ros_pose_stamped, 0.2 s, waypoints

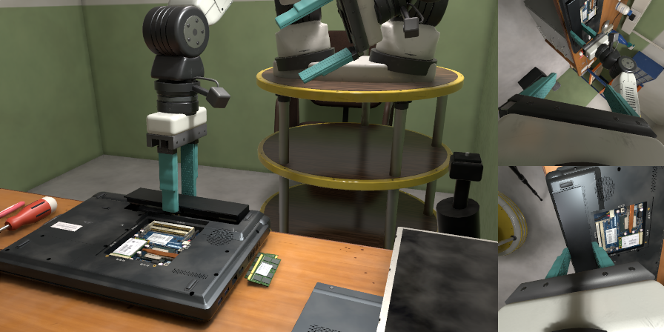R 764 -165 53, 8 -2 -100, 100 0 8, 51. L 576 -22 272, 37 -81 -45, 54 -20 82, 110. Camera 1351 190 353, -87 -34 -35, -36 93 -3
right_pose: {position: {x: 0.7642, y: -0.1646, z: 0.0529}, orientation: {x: 0.705, y: 0.708, z: 0.020, w: 0.035}}
right_gripper: {position: 0.0505}
left_pose: {position: {x: 0.5762, y: -0.0222, z: 0.2717}, orientation: {x: 0.774, y: 0.352, z: 0.003, w: 0.526}}
left_gripper: {position: 0.1100}

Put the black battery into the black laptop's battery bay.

right_pose: {position: {x: 0.7640, y: -0.1660, z: 0.0466}, orientation: {x: 0.705, y: 0.708, z: 0.027, w: 0.028}}
right_gripper: {position: 0.0406}
left_pose: {position: {x: 0.5762, y: -0.0222, z: 0.2709}, orientation: {x: 0.772, y: 0.355, z: 0.003, w: 0.527}}
